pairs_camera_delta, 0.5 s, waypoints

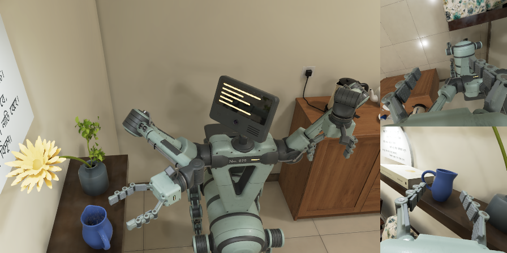R -177 222 907, -80 36 -48, -60 -49 63, 88. L 468 107 1185, 0 79 61, -100 6 -8, 116. Camera 2049, 0 -79 -61

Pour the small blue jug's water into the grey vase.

R: position x=+26 y=-11 z=+15 rotation rx=+0.0 ry=+0.2 rz=+0.0 | L: position x=+0 y=+0 z=+0
